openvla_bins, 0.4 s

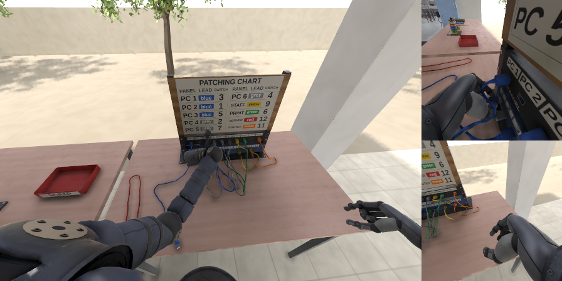R 446 238 448, -57 37 74, 47 -59 66, 17, tips 15 24 124, 15 70 125, 6 43 74, -10 40 66, -21 39 60. L -105 85 788, -9 15 99, 99 -9 10, 2, tips 13 -36 123, 16 -61 125, 7 -45 63, -10 -43 56, -22 -42 51. Base. Head 20 42. Camera 1471, 0 -74 -67

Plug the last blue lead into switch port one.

128 128 128 128 128 128 45 128 128 128 128 128 128 128 128 128 128 128 128 128 128 128 128 127 131 128 127 128 0 128 127 128 128 128 128 128 128 128 128 128 128 128 128 128 128 128 128 128 128
